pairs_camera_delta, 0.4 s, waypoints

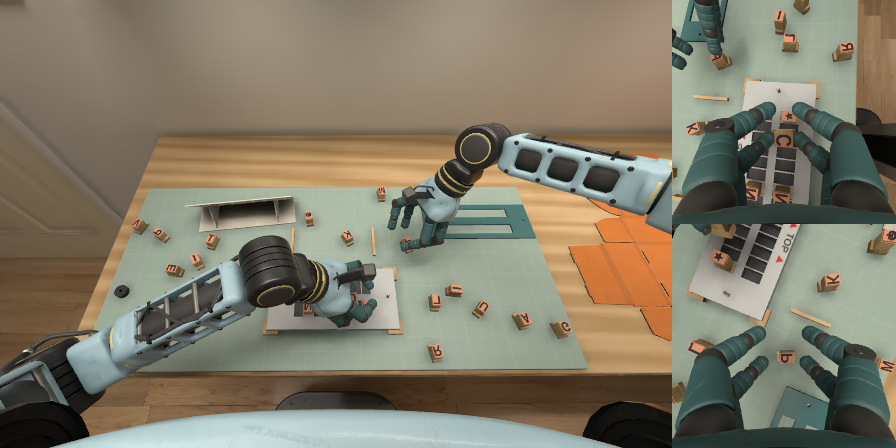R 141 20 631, -39 63 67, -39 -77 50, 35, tips 19 -26 131, 19 26 131, -19 26 131, -19 -26 131. L 43 127 554, 56 31 77, 10 89 -44, 15, tips 19 16 131, 19 -16 131, -19 -17 131, -19 17 131. Base. Head 0 57. Camera 1429, 0 -54 -84

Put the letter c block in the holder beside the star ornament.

R: position x=+3 y=-2 z=+4 rotation rx=+0.3 ry=-0.3 rz=-0.7 index index_x=+0 index_y=+0 index_z=+0 middle middle_x=+0 middle_y=+0 middle_z=+0 ring ring_x=+0 ring_y=+0 ring_z=+0 | L: position x=+7 y=+7 z=+1 rotation rx=-0.1 ry=+3.5 rz=+3.9 grip=-1 index index_x=+0 index_y=+0 index_z=+0 middle middle_x=+0 middle_y=+7 middle_z=-2 ring ring_x=+0 ring_y=-7 ring_z=-2
